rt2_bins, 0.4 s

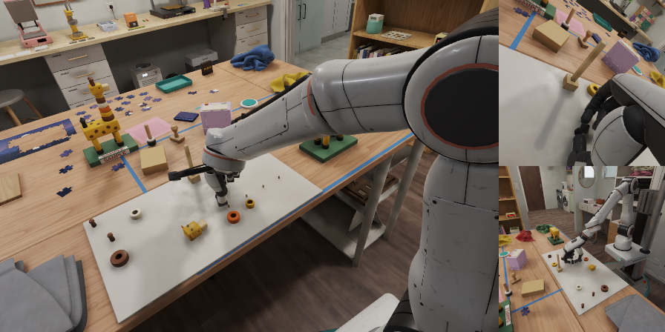R 615 94 12, 5 -1 -100, 96 -27 5, 10, tips 25 44 154, 25 90 156, 9 62 105, -14 57 94, -30 56 85. Base. Camera 36 286 586, 69 -36 -63, -50 -86 -7

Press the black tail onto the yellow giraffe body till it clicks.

0 128 127 127 128 128 128 235 128 128 128 128 128 128 128 128 128 128 128 128 128 128 128 128 128 128
